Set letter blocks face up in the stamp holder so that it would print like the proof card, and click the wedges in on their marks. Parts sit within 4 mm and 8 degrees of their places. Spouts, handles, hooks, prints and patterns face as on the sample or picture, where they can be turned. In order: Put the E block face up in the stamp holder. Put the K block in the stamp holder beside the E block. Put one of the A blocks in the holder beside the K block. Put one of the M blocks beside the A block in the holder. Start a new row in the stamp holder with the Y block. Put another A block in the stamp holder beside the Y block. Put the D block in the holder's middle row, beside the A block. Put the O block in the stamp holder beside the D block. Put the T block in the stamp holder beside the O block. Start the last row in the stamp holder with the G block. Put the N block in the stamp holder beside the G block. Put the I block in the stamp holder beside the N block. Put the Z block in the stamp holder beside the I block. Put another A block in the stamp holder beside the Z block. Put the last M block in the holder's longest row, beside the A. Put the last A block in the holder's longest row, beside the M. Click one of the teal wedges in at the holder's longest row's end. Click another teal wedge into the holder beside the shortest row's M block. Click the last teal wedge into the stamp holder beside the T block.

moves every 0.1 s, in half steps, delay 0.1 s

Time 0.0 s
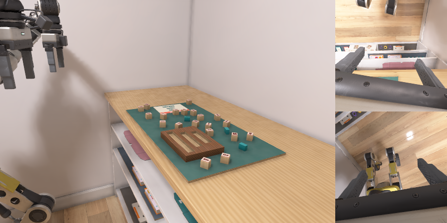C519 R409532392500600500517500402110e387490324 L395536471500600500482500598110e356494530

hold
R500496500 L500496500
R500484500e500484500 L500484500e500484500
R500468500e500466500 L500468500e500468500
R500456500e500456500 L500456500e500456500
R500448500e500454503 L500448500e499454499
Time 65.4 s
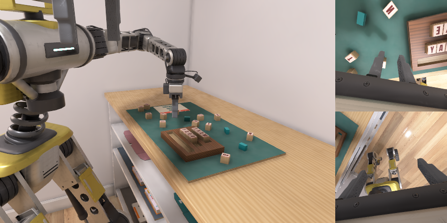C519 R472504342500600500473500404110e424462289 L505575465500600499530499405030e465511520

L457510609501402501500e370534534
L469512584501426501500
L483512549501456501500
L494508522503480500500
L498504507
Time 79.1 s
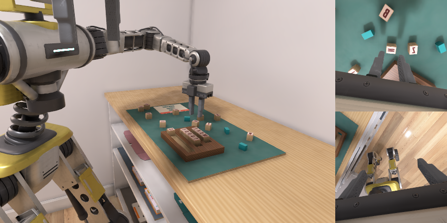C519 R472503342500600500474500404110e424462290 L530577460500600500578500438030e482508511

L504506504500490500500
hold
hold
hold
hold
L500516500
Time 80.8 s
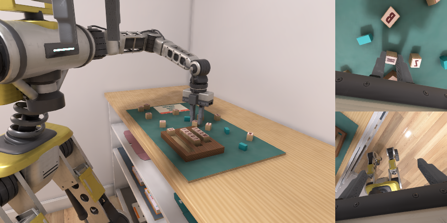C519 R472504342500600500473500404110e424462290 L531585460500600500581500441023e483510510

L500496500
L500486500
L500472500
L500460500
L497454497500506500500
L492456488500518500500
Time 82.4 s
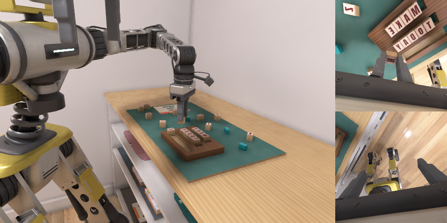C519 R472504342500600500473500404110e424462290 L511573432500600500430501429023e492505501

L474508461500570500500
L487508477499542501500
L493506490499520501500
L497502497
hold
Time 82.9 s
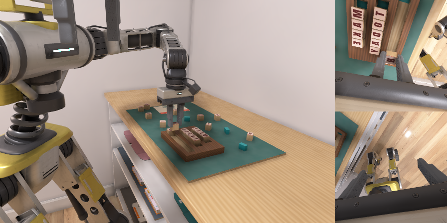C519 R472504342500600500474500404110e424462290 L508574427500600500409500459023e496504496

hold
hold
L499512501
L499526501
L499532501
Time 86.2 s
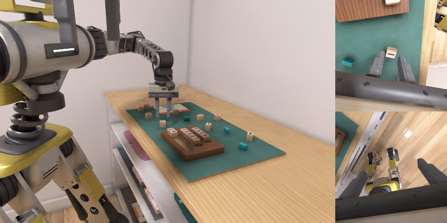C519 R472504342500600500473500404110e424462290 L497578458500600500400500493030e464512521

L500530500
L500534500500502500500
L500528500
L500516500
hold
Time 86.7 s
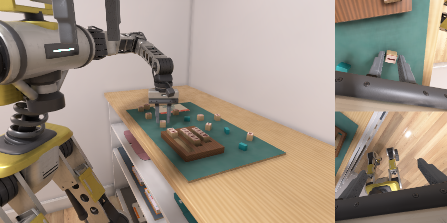C519 R472504342500600500473500404110e424462290 L497585458500600500400500494030e466512520

hold
L500500500500500500470
hold
hold
hold
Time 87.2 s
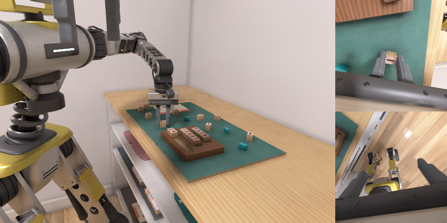C519 R472504342500600500473500404110e424462290 L498585458500600500400500494023e466512520

L499498499
L499490499
L500480500
L501466501
L501456499
L505456487500496500500
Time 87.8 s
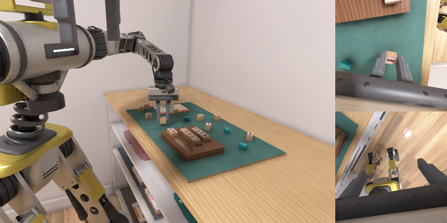C519 R472504342500600500473500404110e424462290 L498577457500600500400500493023e464512520

L509462472501490499500
Re501500499 L519474444500484500500e572474466
L527486417500476500500
L536494401500470500500
L536502395500470500500
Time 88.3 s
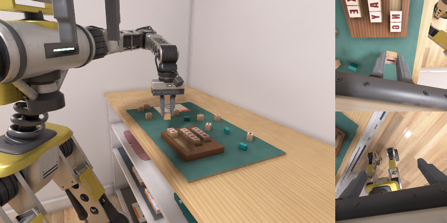C519 R472504342500600500473500404110e424462289 L504572438500600501404500474023e484505509

L533504401500472500500
L527508415497476500500
L517508445497484500500
L511508473499490499500
L505504490
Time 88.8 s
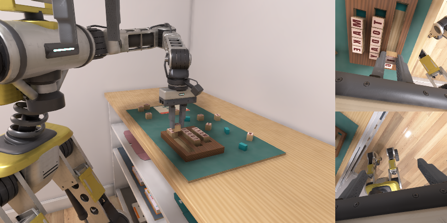C519 R472504342500600500474500404110e424462289 L510574422500600500409500458023e499504492

hold
hold
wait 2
L499512501500502500500
L499526501
L499532501
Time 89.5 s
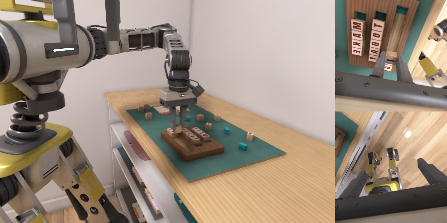C519 R472504342500600500473500404110e424462289 L510576422500600500409500459023e499505492

L499530501e503506497
L499524501
L500516503
L500508503
hold
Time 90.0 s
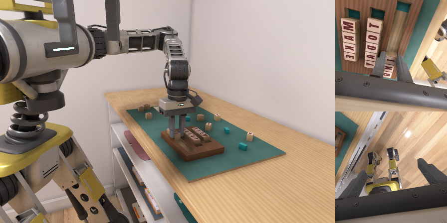C519 R472504342500600500473500404110e424462289 L509582422500600500409500459023e500507491

hold
L500500500501502501510
L500500500501502501507
L500500500500500500500
hold
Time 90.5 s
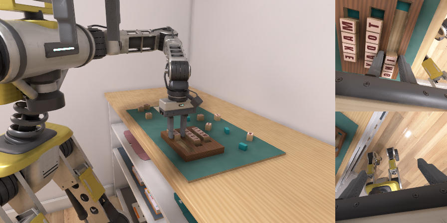C519 R472504342500600500473500404110e424462289 L509582423500600500409500460030e500507491

L500496500
L500488500
L501478501
L503470503500498500500
L515472513500490500500
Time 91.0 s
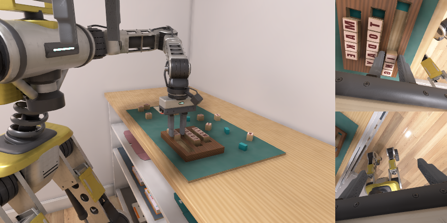C519 R472504342500600500473500404110e424462289 L510578423500600500409500459030e499505492

L533482529500480500500
L556492549500466500500
L574498565500454500500
L585500576500448500500
L588500579501446499500
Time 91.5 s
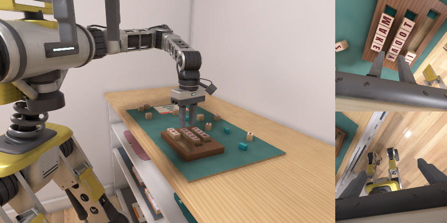C519 R472504342500600500473500404110e424462289 L525576437500600500428500431030e493506500

L584504575501448499500e488500514
L576510566500454500500e496498504
L556512549500466500500
L533510529501480499500
L514506512501492499500
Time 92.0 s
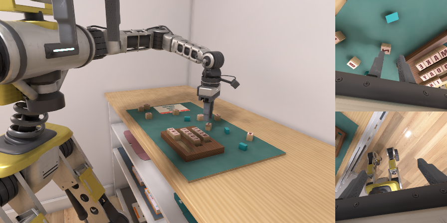C519 R472504342500600500473500404110e424462289 L542578452500600500457500410030e492506501

L506504503
hold
L500500500
hold
hold
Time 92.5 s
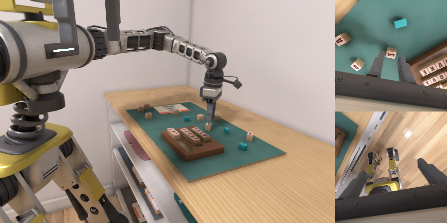C519 R472504342500600500473500404110e424462289 L543578453500600500458500409030e492507501

L499516499
L499532499
L500536500
L500528500
L499516501
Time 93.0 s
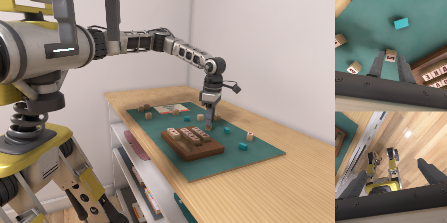C519 R472504342500600500473500404110e424462289 L543584452500600500458500409030e493509500

hold
L500500500
hold
L500500500500498500470
L500500500
L500500500500500500500
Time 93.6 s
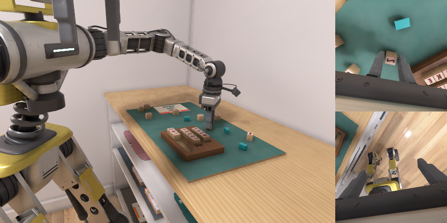C519 R472504342500600500473500404110e424462289 L543585453500600500458500409023e493509500

hold
L500498500
L500490500
L500478500
L500466500
L497458497500502500500
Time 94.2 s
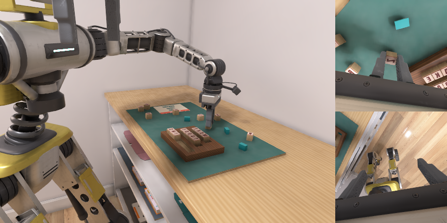C519 R472504342500600500473500404110e424462289 L543581453500600500458500409023e492508501

L489456486500508500500
L475460471500516500500
L451474445500532500500
L429488418500546500500e513490485
L414496402500556500500e525486468
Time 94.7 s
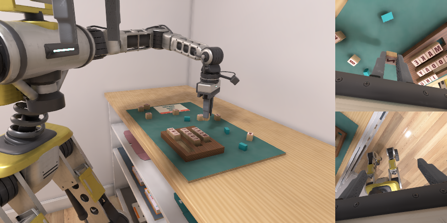C519 R472504342500600500474500404110e424462289 L535573444501600500443501418023e493505500

L409500397500560503500
L414504405500556503500
L428508420499548501500
L454510448499532501500
L475508471499516501500
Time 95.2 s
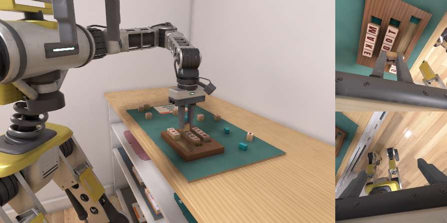C519 R472504341500600500473500404110e424462289 L513574419500600501410500456023e501504488

L492504488
hold
hold
L500512503
L498524504501502499500
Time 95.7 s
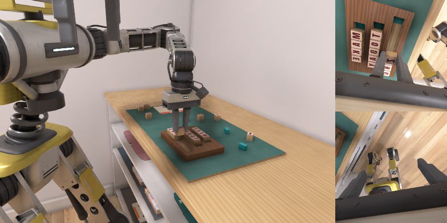C519 R472504342500600500474500404110e424462289 L512575417500600500409500458023e502504487

L498532504
L499530501500500500500
L499524501
L500516503
L500510503
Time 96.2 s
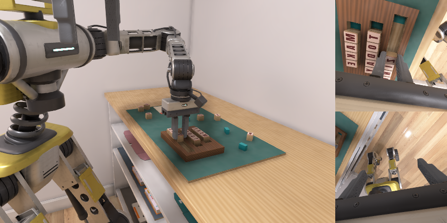C519 R472504342500600500473500404110e424462289 L511582418500600500409500459023e503508487

hold
hold
hold
L500500500500500500510
L500500500500500500507
hold
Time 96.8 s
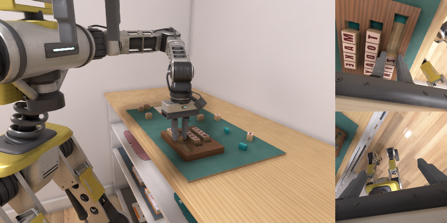C519 R472504342500600500473500404110e424462289 L511582418500600500409500459032e502508487

hold
L500496500e500490500
L500488500
L501478499
L504470502
